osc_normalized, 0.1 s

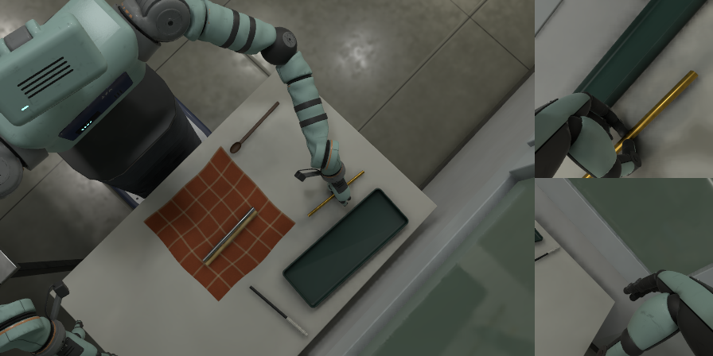R 472 -323 408, 0 0 -100, 100 0 0, 81, tips 13 -10 103, 18 89 104, 3 90 105. L 619 279 -3, 0 -1 -100, -99 12 0, 1, tips 15 -29 90, 16 -46 91, 5 -38 54. Base. Camera 580 39 1451, -9 9 -99, 72 70 0

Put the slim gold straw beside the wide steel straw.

[0.000, 0.000, 0.000, 0.000, 0.000, 0.000, -1.00, 0.000, 0.000, 0.000, 0.000, 0.000, 0.000, 0.000, 0.000, 0.000, -0.002, -0.005, 0.036, 0.000, 0.000, 0.000, 1.00, 0.000, 0.000, 0.000, 0.000, 0.000, 0.000, 0.000, 0.000, 0.000, 0.000, 0.000, 0.000]
